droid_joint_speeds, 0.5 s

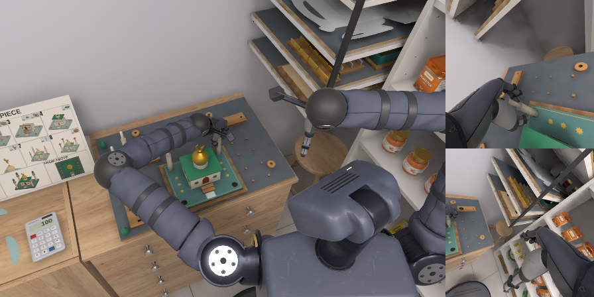R joints 156 11 -94 100 -59 105 -68, 330 0 444, 0 0 -100, 87 -50 0, 96, tips 15 -12 123, 21 106 124, 4 106 125, -13 107 122, -28 104 102. L joints 112 54 -123 103 81 -35 27, 587 218 114, 4 -2 -100, -88 48 -5, 28, tips 15 -25 124, 24 -68 125, 6 -69 125, -10 -42 59, -22 -40 54. Torso joints 644. Base. Camera -198 250 1077, 61 -4 -79, -3 -100 2

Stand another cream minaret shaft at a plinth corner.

[0.00, 0.00, 0.00, 0.00, 0.00, 0.00, 0.00, 0.00, 0.000, 0.000, 0.000, 0.000, 0.000, 0.000, 0.000, 0.000, 0.000, 0.000, 0.000, 0.000, 0.000, 0.000, 0.000, 0.08, 0.02, 0.05, 0.01, 0.12, -0.10, -0.08, 0.69, 0.000, 0.000, 0.000, 0.000, 0.000, 0.000, 0.002, 0.000, 0.000, 0.000, 0.001, 0.010, -0.001, -0.001, 0.006, 0.000, 0.000, 0.000, 0.000]
